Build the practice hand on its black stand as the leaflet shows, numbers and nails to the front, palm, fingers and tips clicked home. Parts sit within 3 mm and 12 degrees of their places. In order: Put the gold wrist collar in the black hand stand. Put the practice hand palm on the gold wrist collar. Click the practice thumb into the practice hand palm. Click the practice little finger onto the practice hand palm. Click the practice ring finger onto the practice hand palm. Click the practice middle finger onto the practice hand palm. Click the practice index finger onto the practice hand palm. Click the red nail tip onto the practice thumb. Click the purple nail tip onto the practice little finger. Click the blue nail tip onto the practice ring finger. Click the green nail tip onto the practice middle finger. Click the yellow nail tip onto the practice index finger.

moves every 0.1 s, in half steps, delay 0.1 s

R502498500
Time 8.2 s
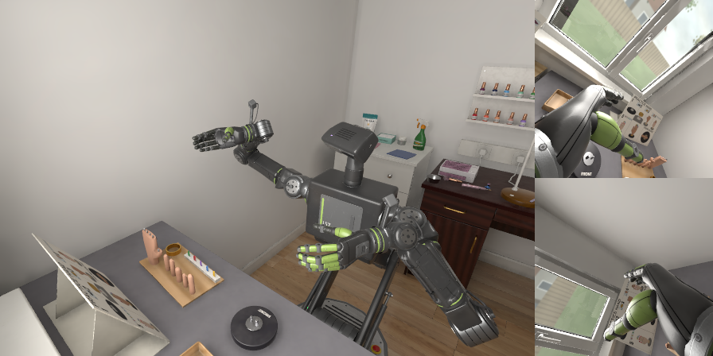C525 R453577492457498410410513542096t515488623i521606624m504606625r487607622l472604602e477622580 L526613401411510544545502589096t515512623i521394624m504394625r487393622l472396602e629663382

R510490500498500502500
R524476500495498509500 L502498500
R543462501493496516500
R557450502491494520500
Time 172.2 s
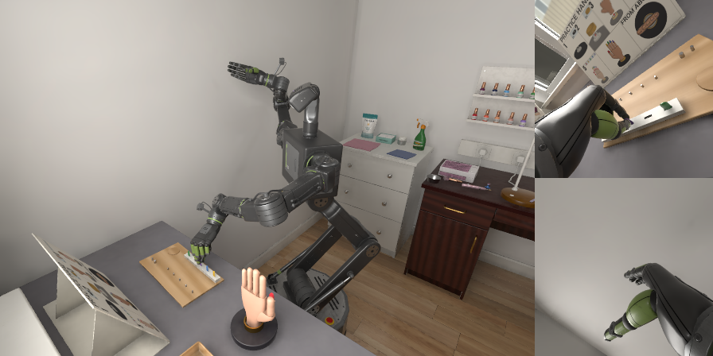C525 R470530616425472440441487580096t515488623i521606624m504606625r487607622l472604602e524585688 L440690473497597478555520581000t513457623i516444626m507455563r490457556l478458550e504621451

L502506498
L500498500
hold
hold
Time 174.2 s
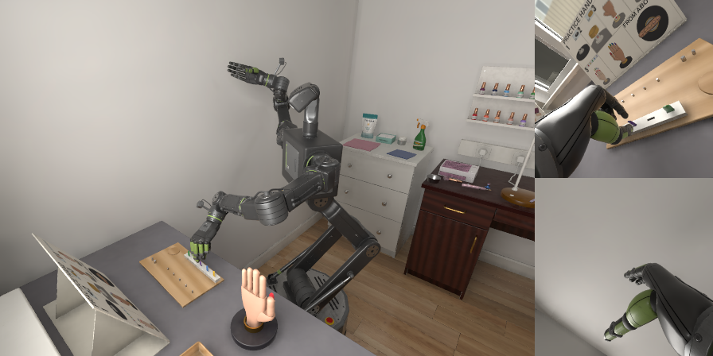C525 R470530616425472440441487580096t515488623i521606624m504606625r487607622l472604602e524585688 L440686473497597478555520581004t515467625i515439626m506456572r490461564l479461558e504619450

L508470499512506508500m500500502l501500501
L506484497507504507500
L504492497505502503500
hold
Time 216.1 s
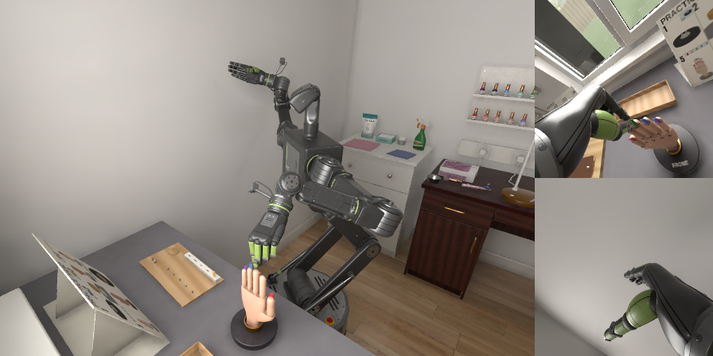C525 R470530615425472440441487580096t515488623i521606624m504606625r487607622l472604602e524585688 L494636406491598482549520585000t516460624i517448626m507455563r490457556l478458551e583618434

L498510500
L498498500
hold
hold
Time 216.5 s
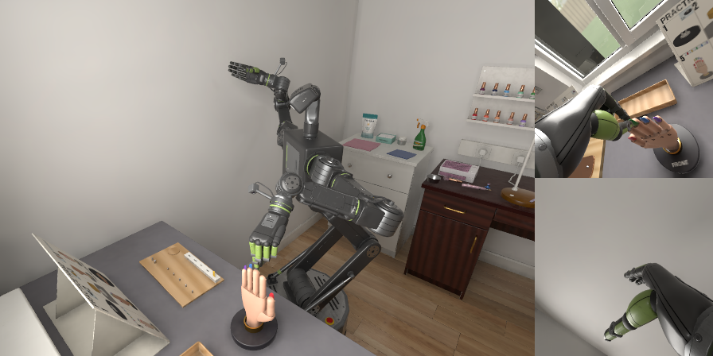C525 R470530615425472440441487580096t515488623i521606624m504606625r487607622l472604602e524585688 L495636406491598482549520585000t517460624i517448626m507455563r490457556l478458551e583618434

hold
hold
hold
L498502500t501488496i501513495
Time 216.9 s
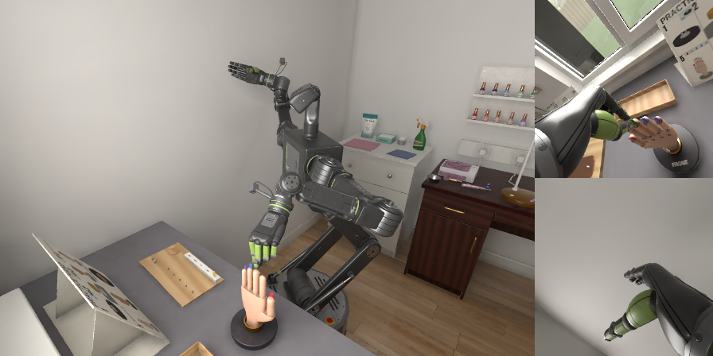C525 R470530615425472440441487580096t515488623i521606624m504606625r487607622l472604602e524585688 L495636406491598482549520585000t517460624i517448626m507455563r490457556l478458551e583618434

L496504503t501483494i502517493
L496506503
L496510501t502483494
L498514500i498519492
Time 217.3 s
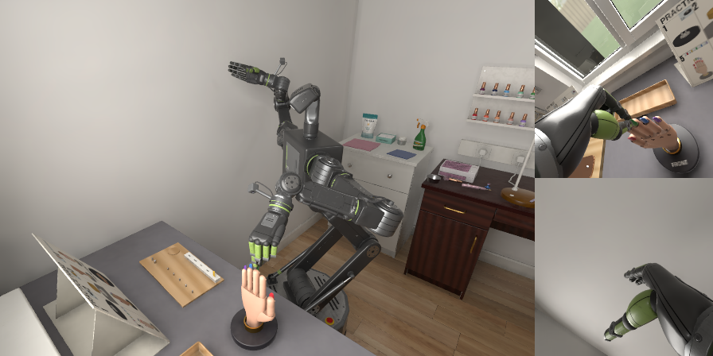C525 R470530615425472440441487580096t515488623i521606624m504606625r487607622l472604602e524585688 L494636406491598482548520585000t517459624i523448626m507455563r490457556l478458551e583618434

L498518500
L498520498
L498522498t504484494i501518492
L500520498
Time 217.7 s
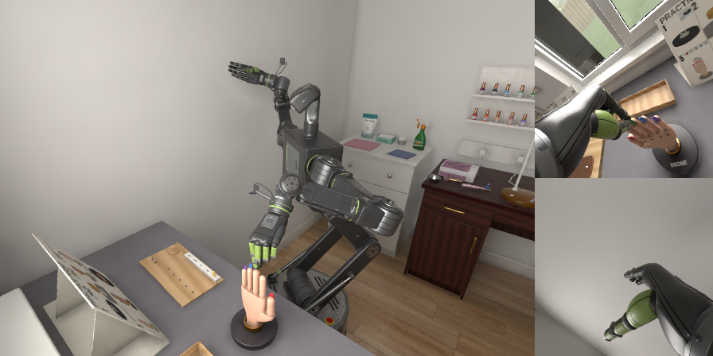C525 R470530616425472440441487580096t515488623i521606624m504606625r487607622l472604602e524585688 L494638406491598482549521585000t515459624i518448626m507455563r490457556l478458551e584618434

L500522498
L500524498
hold
L497502496500500500500t503485494
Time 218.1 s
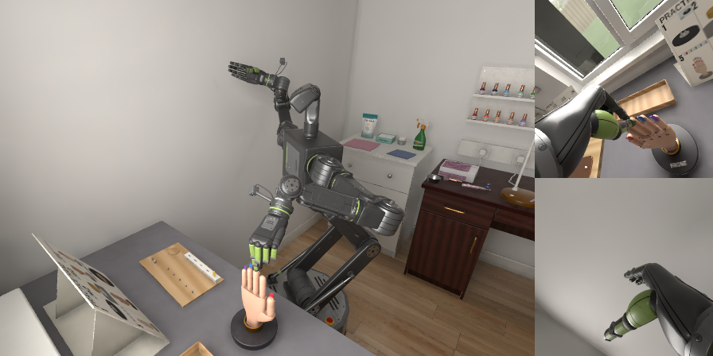C525 R470530616425472440441487580096t515488623i521606624m504606625r487607622l472604602e524585688 L494638407490598481548522585000t514458624i516447626m507455563r490457556l478458551e585618434

L497502496502500498500
hold
hold
hold
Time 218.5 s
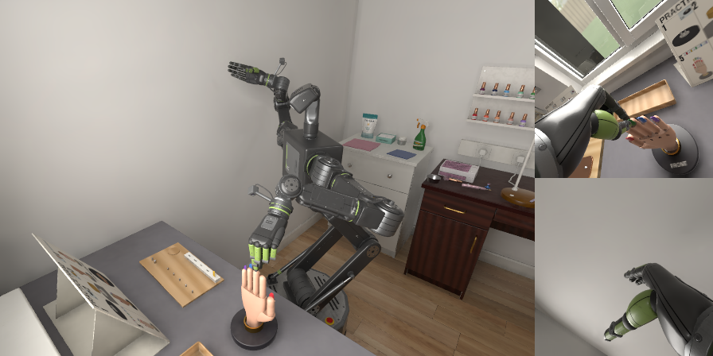C525 R470530615425472440441487580096t515488623i521606624m504606625r487607622l472604602e524585688 L494638406490598482549521585000t514458624i516448626m507455563r490457556l478458551e584618434

hold
L498500498500500500500
hold
hold
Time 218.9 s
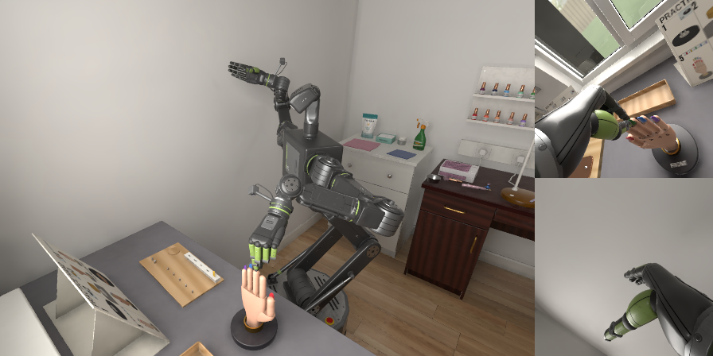C525 R470530615425472440441487580096t515488623i521606624m504606625r487607622l472604602e524585688 L494638406490598482549521585000t514459624i516448626m507455563r490457556l478458551e584618434

hold
hold
L498500500
hold
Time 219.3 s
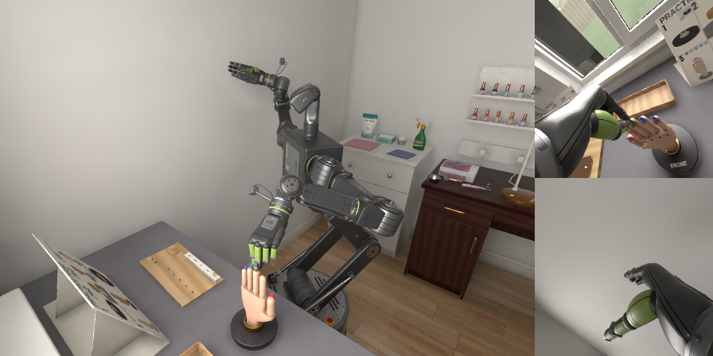C525 R470530615425472440441487580096t515488623i521606624m504606625r487607622l472604602e524585688 L494638406490598482549521585000t514459624i516448626m507455563r490457556l478458551e584618434

hold
hold
Lt502490496i502512496
Lt500498499i500502499
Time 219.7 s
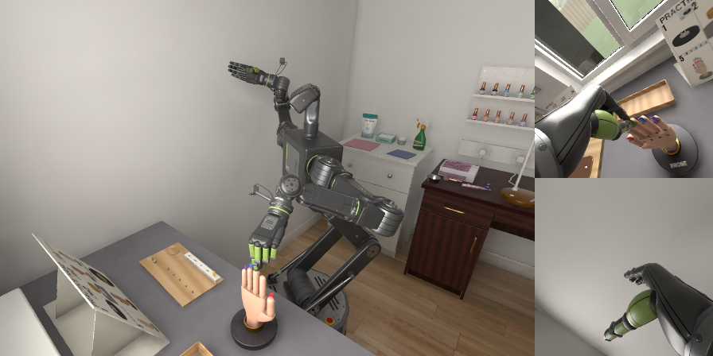C525 R470530615425472440441487580096t515488623i521606624m504606625r487607622l472604602e524585688 L494638406490598482548521585000t514459624i516448626m507455563r490457556l478458551e584618434

Lt500502500i500498500
Lt500504500i500495500
Lt500505500i498489501m500500501r500500501l500500501
L498500500t501506500i498486501m500501505r500501502l500501503
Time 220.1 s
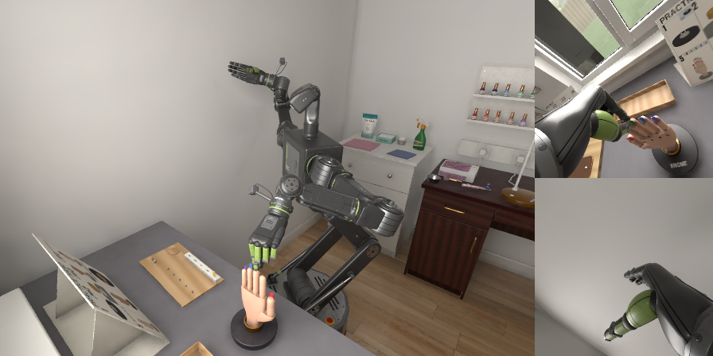C525 R470530615425472440441487580096t515488623i521606624m504606625r487607622l472604602e524585688 L494638406490598482548521585000t513462624i517447626m507455563r490457556l478458551e584618434

Lt501504500i498488499m500501506r500502506
Lt501501500i500498498m500500506r500501504l501502506
Lm500499504l500501504
Lm500500502r500502503l500500503
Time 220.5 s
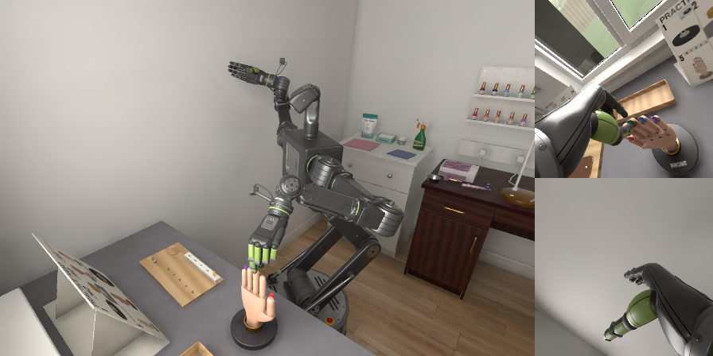C525 R470530615425472440441487580096t515488623i521606624m504606625r487607622l472604602e524585688 L494638406490598482549521585005t514467624i515437625m507456569r490459561l479460556e584618434

L498492500t500501500m500501504r500501505l501501503
L498476502500500498500
L495468509502500502500m499501503r500500502l500500501
L484480527505500515500i500499500r500500501l500500501
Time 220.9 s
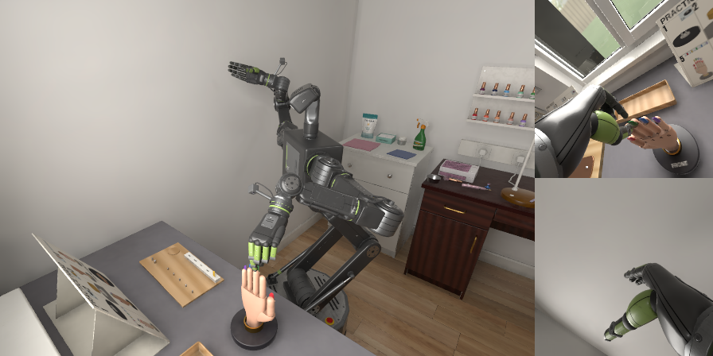C525 R470530615425472440441487580096t515488623i521606624m504606625r487607622l472604602e524585688 L494635406490598482549521585004t514467624i515439625m507457573r490460566l479461559e583618434

L471502544504500526500
L467522553505498532500
L463536557506498535500t501500500
L460542562506500535500
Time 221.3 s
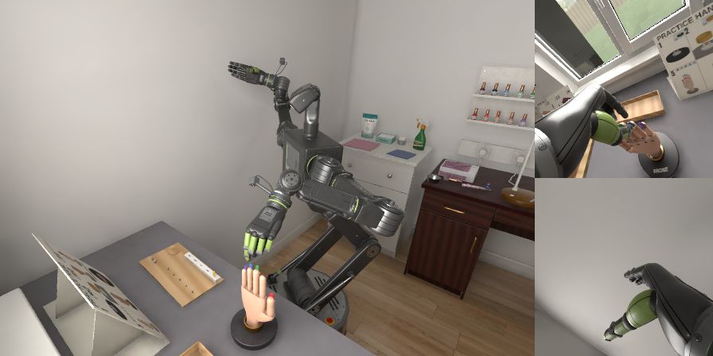C525 R470530615425472440441487580096t515488623i521606624m504606625r487607622l472604602e524585688 L488636416471595485543527586005t514467624i516439625m506457574r490460566l479461560e586618435

L457548566508500533500
L452552571506502523500
L448556572504504511500
L448560572500504498500
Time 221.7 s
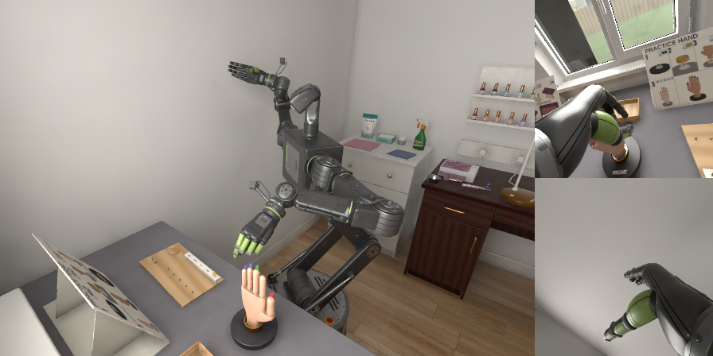C525 R470530615425472440441487580096t515488623i521606624m504606625r487607622l472604602e524585688 L477647431452587490538531587005t515467624i516439625m506457574r490460566l479461560e581617433

L448560572498504486500
L449558568496506474500
Re500500500 L452556563494508467500e375486495
L456556562494508465500e375486505
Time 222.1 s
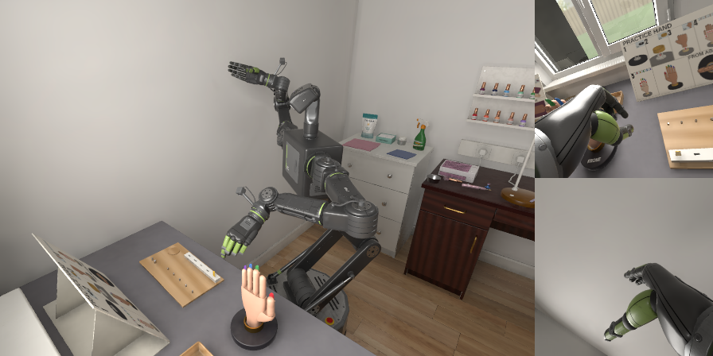C525 R470530615425472440441487580096t515488623i521606624m504606625r487607622l472604602e524585688 L468659444460591490544529585005t515467624i516439625m506457574r490460566l479461560e563616430

L455554559494506465500e377490515
L461556554494506467500e388498523
L467550544496506474500e411502526
L480542524497502484500
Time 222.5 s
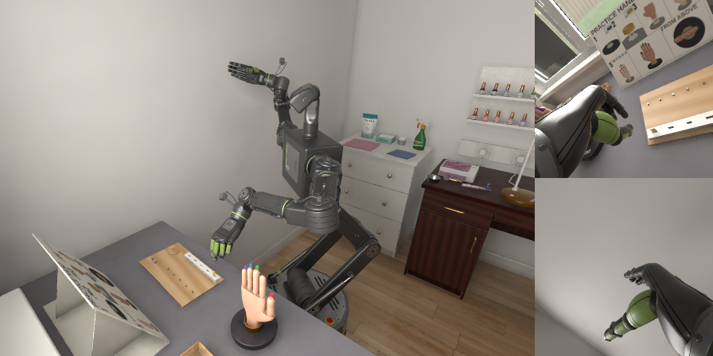C525 R470530615425472440441487580096t515488623i521606624m504606625r487607622l472604602e525585688 L459673458487598487556519581005t515467624i516439625m506457574r490460566l479461560e531614434

L492532503
L499518496
L500506498
hold
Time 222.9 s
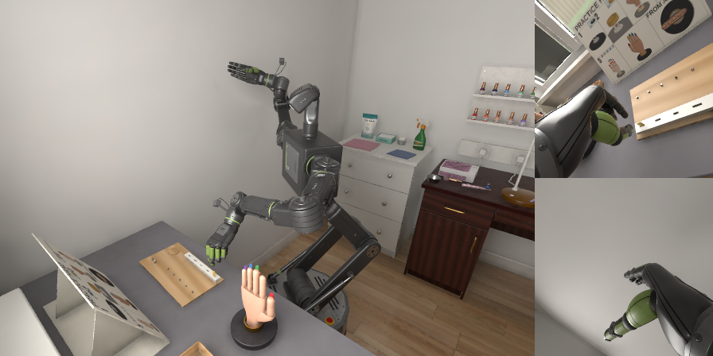C525 R470530615425472440441487580096t515488623i521606624m504606625r487607622l472604602e525585688 L457679459491599486557517581005t515467624i516439625m506457574r490460566l479461560e528616435

hold
hold
hold
L502498500
L504498497
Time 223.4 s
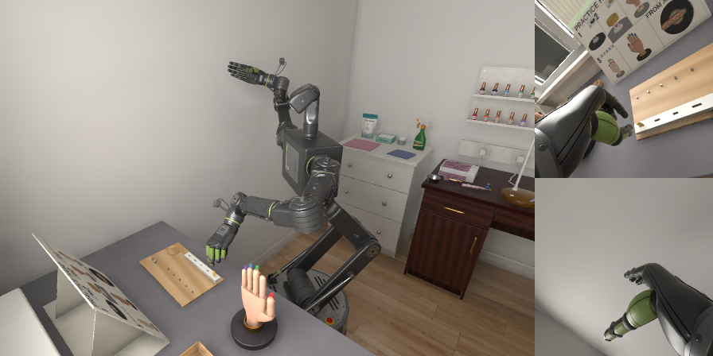C525 R470530615425472440441487580096t515488623i521606624m504606625r487607622l472604602e525585688 L457679460491599486557517581005t515467624i516439625m506457574r490460566l479461560e529616435

hold
hold
L493512497500502500500
L489526494500502502500t500499500i500501500
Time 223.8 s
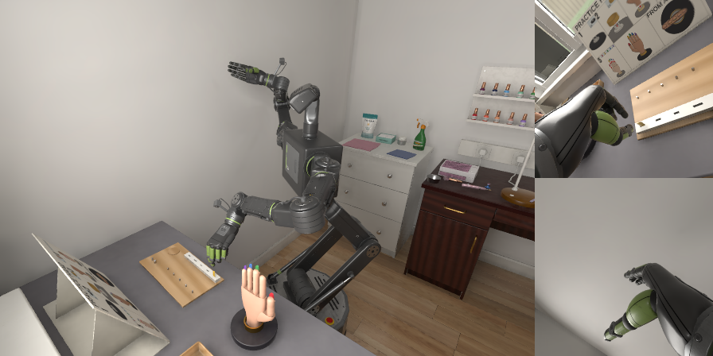C525 R470530615425472440441487580096t515488623i521606624m504606625r487607622l472604602e524585688 L457680459491599486557517580005t515467624i516439625m506457574r490460566l479461560e529616435

L490534492t500495499i500505499m500500499r500500498l500500499
L493532493t500501500i500499500m501500500r499500500
L495528497t500496499i500503499m500500499r500500499
L498522500t500502500i500499500m500500501r500500501
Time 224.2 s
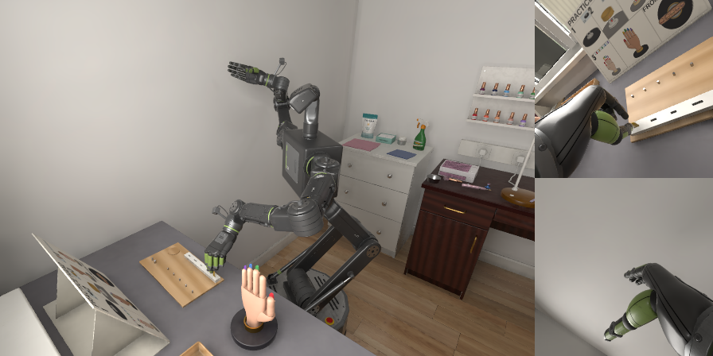C525 R470530615425472440441487580096t515488623i521606624m504606625r487607622l472604602e524585688 L455688458490599486557517580002t515466624i516440625m506457574r490460566l479461559e528619435

L500512500t500496499i500504499m500500499r500499500
Lt500494498i501506498m500500497r500500497l501500498
hold
Lt500500501i500500501m500500502r500500501l500500501
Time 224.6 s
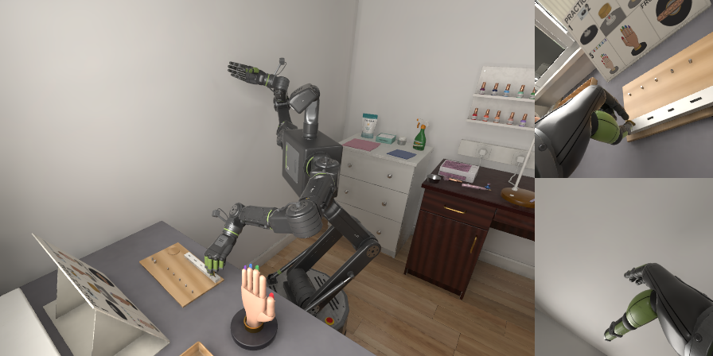C525 R470530615425472440441487580096t515488623i521606624m504606625r487607622l472604602e524585688 L455689458490599486557517580000t515461622i517446623m506457571r490460564l479461558e527620436

Lt500505502i499494502m500500503
Lt500501500i500499500m500500501r500499501l500500501
Lt501494498i501506498m500500497r500500497l501500497
Lr500500497l501499497
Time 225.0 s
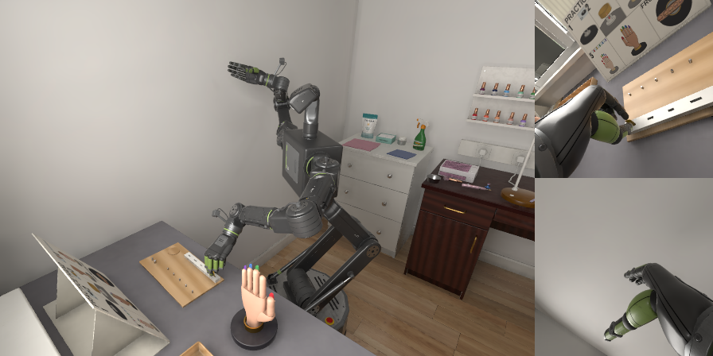C525 R470530615425472440441487580096t515488623i521606624m504606625r487607622l472604602e525585688 L455689458490599486557517580000t515462623i517445624m506457573r490460565l479461558e527620436

Lt500500502i500499502m500500502r500500502l500500501
Lt499503501i499496501m500500503r500500503
Lt500499499i500501499m500499500r500500501l500500501
Lt501492498i501507498m500500497r500500497l501500497
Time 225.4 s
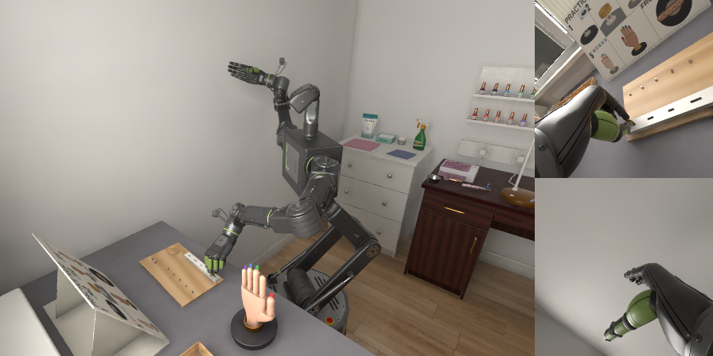C525 R470530615425472440441487580096t515488623i521606624m504606625r487607622l472604602e525585688 L455689458490599486557517580000t515462624i516444624m506457574r490460566l479461559e527620436

Li501507498l501499497
Lm500500497r500500497
Lm500500497r500500497l500500498
Li501506498m500500497l500500498
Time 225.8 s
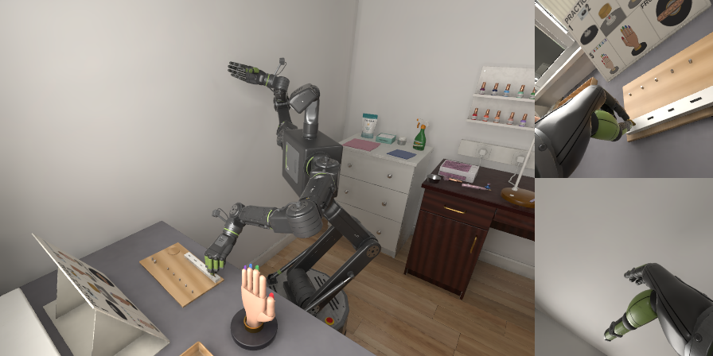C525 R470530615425472440441487580096t515488623i521606624m504606625r487607622l472604602e525585688 L455689458490599486557517580000t516459624i516446624m506456570r490460562l479460556e527620436

L500498500m500500497r500500497l500500498
L500482500m500500497r500500497l500499498
L502464498
L512454488t500494498m500500497r500499498l500499498
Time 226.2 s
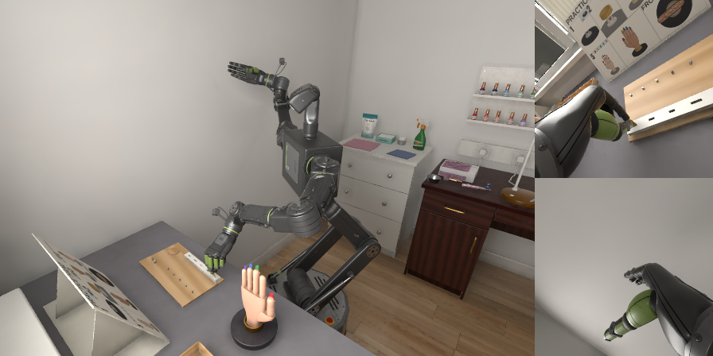C525 R470530615425472440441487580096t515488623i521606624m504606625r487607622l472604602e524585688 L455685458490599486557517580000t516460624i517446624m507456566r491460558l479460553e528619435

L525452477
L540446463
L554440450498498500500m500499498r499499499l500499499
L561438443498496502500
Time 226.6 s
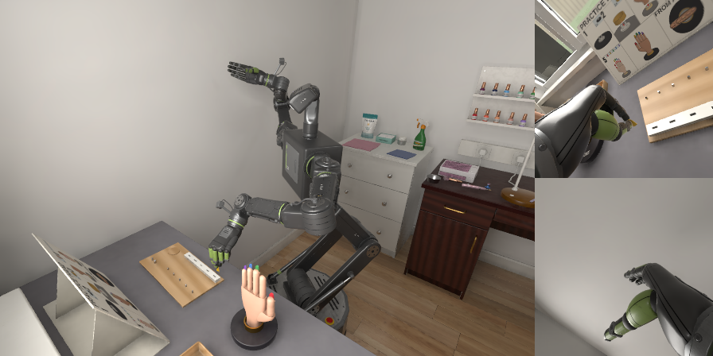C525 R470530615425472440441487580096t515488623i521606624m504606625r487607622l472604602e524585688 L463674450490598486557518580000t515459624i517446624m507456564r490459557l478459552e542615431

L563438440
L563438440500496500500r500499499
L561436441
L561436441
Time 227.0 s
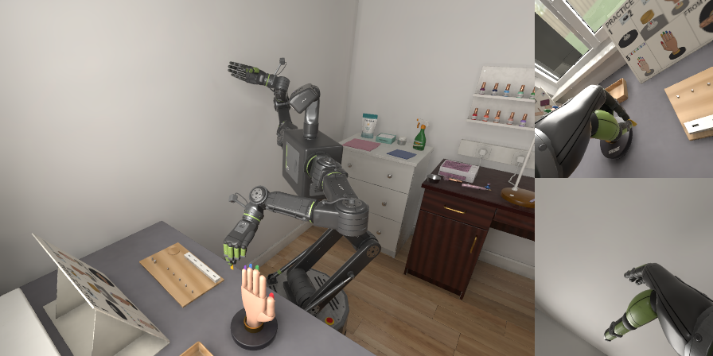C525 R470530615425472440441487580096t515488623i521606624m504606625r487607622l472604602e524585688 L477660437489598485554519582000t515459624i517446624m507455563r490458556l478458551e564615430

L561436441500496500500
L561436443
L559438443498496500500
L561436441
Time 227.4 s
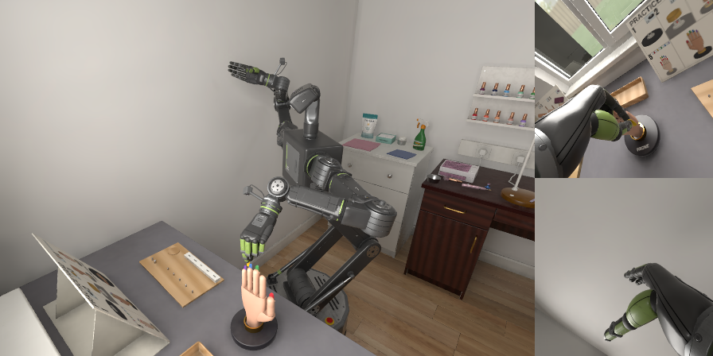C525 R470530615425472440441487580096t515488623i521606624m504606625r487607622l472604602e524585688 L491646424489598484552519583000t515459624i517446624m507455563r490458556l478458551e582618433

L561436441e550526520
L557440443500496500500e531526515
L547448445
L516470451
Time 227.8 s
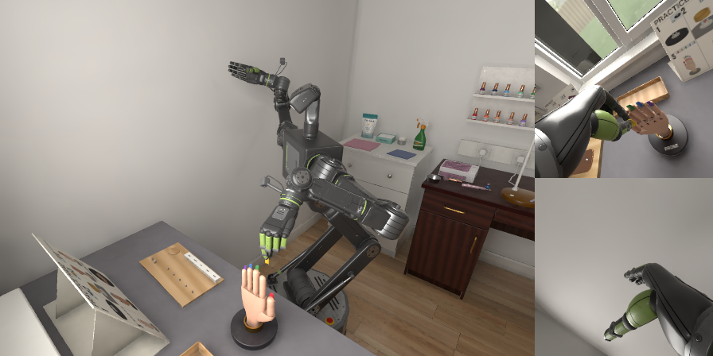C525 R470530615425472440441487580096t515488623i521606624m504606625r487607622l472604602e524585688 L502634413489598484550520584000t515459624i517446624m507455563r490458556l478458551e589622436

L484490454498498500500
L470504465
L470508477
L480506489
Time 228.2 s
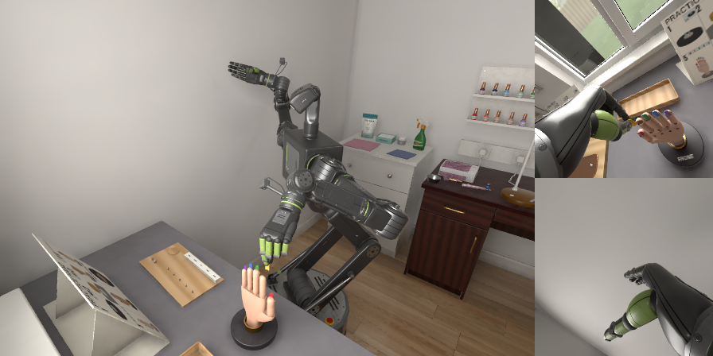C525 R470530615425472440441487580096t515488623i521606624m504606625r487607622l472604602e524585688 L500633404489598483550520584000t515459624i517446624m507455563r490458556l478458551e588621436

hold
L498500500
hold
hold
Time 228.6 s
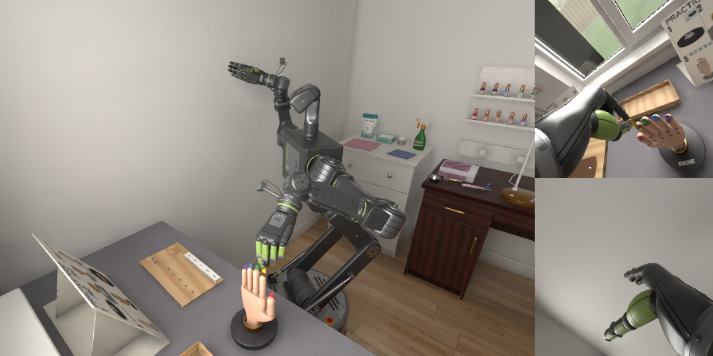C525 R470530615425472440441487580096t515488623i521606624m504606625r487607622l472604602e525585688 L499634403489598483550520584000t515459624i517446624m507455563r490458556l478458551e587621435

hold
hold
hold
L494498503
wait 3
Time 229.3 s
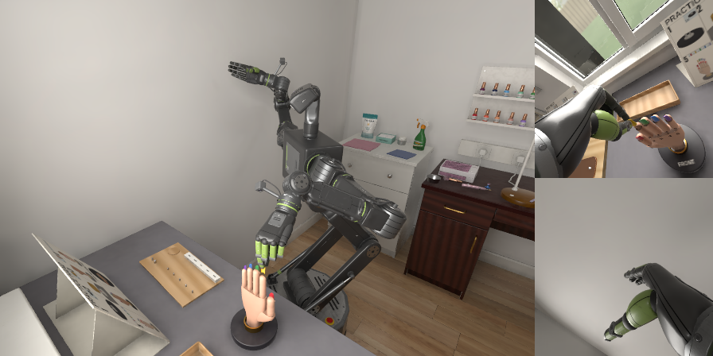C525 R470530615425472440441487580096t515488623i521606624m504606625r487607622l472604602e525585688 L498633403489598483550520584000t515459624i517446624m507455563r490458556l478458551e586621435

L498502502
L500506502500500498500
L502508502t501493497r500499500
L500508502
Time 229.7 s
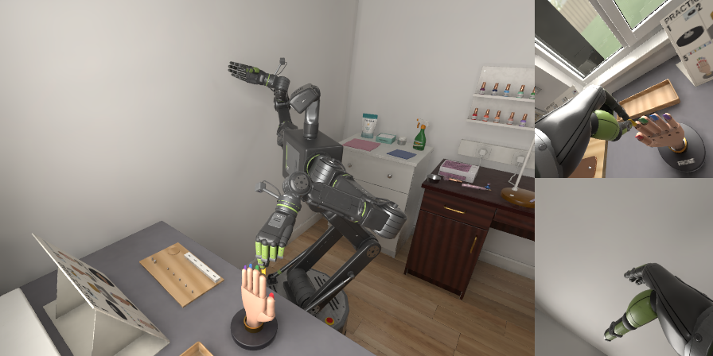C525 R470530615425472440441487580096t515488623i521606624m504606625r487607622l472604602e525585688 L499635403490598483550520584000t515459624i517446624m507455563r490458556l478458551e587621435

L498508500
L495508497
L495508495
L495506497
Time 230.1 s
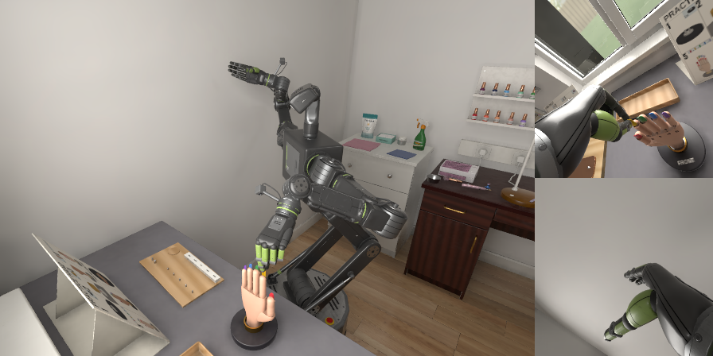C525 R470530615425472440441487580096t515488623i521606624m504606625r487607622l472604602e525585688 L498637403490598483550520584000t516459623i517446624m507455563r490457556l478458551e587621436

L498506500
L498506502
L498506502
L498506500
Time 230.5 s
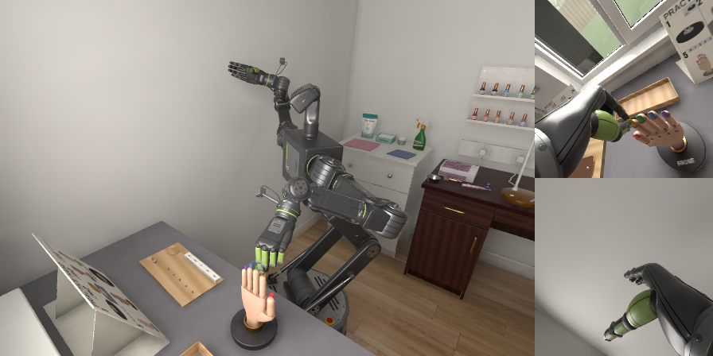C525 R470530615425472440441487580096t515488623i521606624m504606625r487607622l472604602e525585688 L498638403490598483550520584000t515459623i517446624m507455563r490457556l478458551e588621436

L498508500
L498508500
L498500500
hold
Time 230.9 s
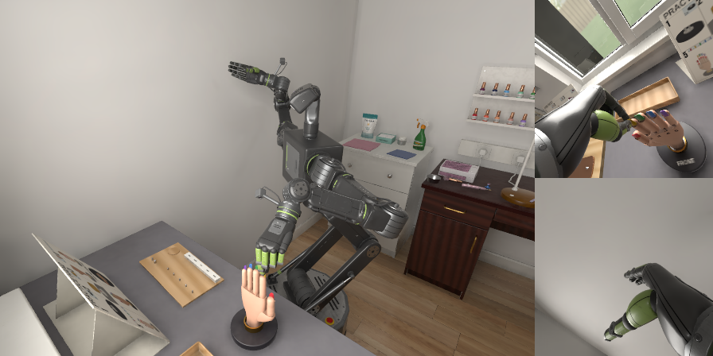C525 R470530615425472440441487580096t515488623i521606624m504606625r487607622l472604602e525585688 L499639403489598483550520584000t515459623i517446624m507455563r490457556l478458551e588621436

hold
hold
hold
hold
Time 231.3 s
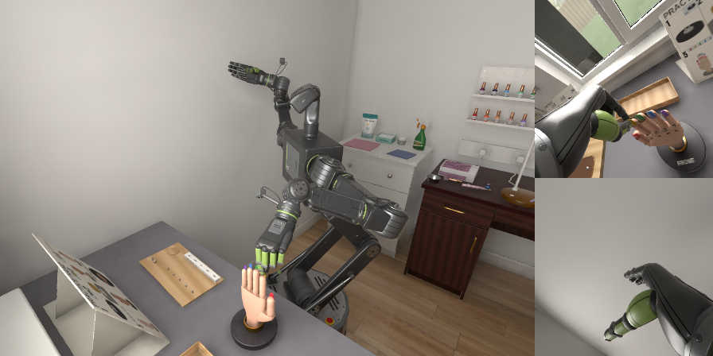C525 R470530615425472440441487580096t515488623i521606624m504606625r487607622l472604602e525585688 L499638403490598483550520584000t515459623i517446624m507455563r490457556l478458551e588621436

hold
L496500501t501494498
L496502501t502489496i502511496
L496504503t502487495i502513495
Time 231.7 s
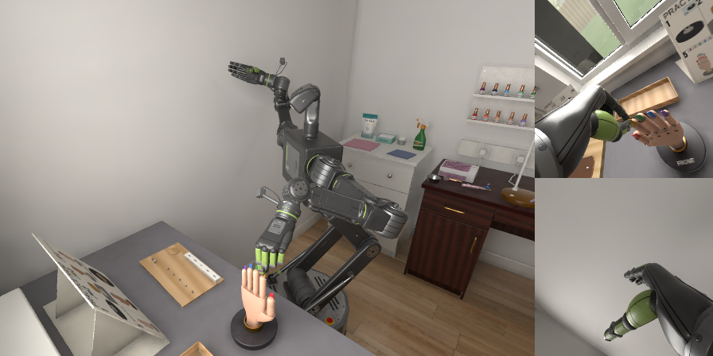C525 R470530615425472440441487580096t515488623i521606624m504606625r487607622l472604602e525585688 L498639403490598483550520584000t515459623i517446624m507455563r490457556l478458551e588621436

L496508503
L498512500
L498514500
L498518500i502513495
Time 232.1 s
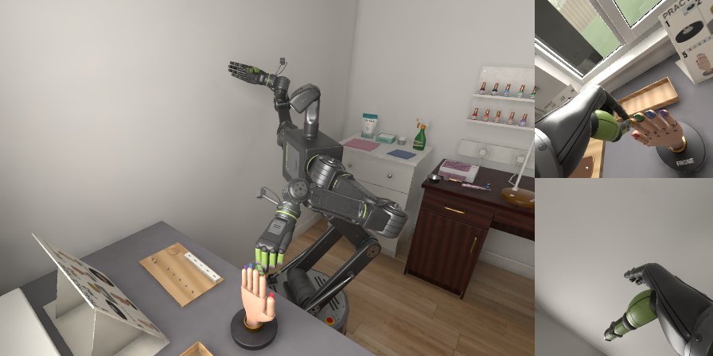C525 R470530616425472440441487580096t515488623i521606624m504606625r487607622l472604602e525585688 L498639403489598482550521584000t515458623i516447624m507455563r490457556l478458551e588621436

L498520498
L500522498
L500520498
L500522498
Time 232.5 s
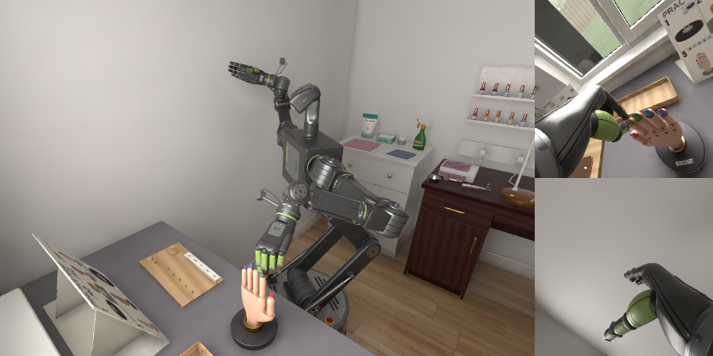C525 R470530616425472440441487580096t515488623i521606624m504606625r487607622l472604602e524585688 L498641403489598482550521584000t515458623i516446625m507455563r490457556l478458551e589621436

hold
L500522498
hold
L497502496500500500500
L498502498502500498500
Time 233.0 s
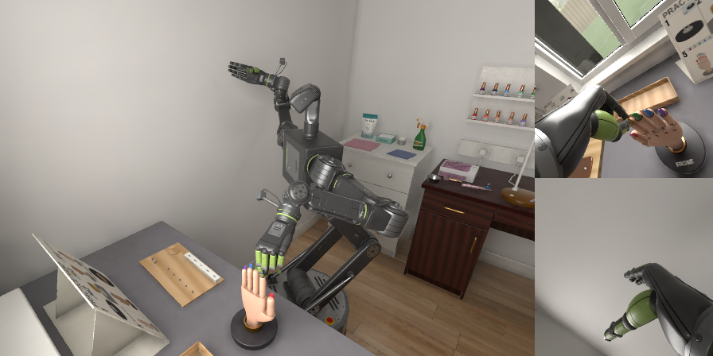C525 R470530616425472440441487580096t515488623i521606624m504606625r487607622l472604602e524585688 L498641403488598482550522584000t515458623i516446625m507455563r490457556l478458551e589621436

hold
hold
hold
hold
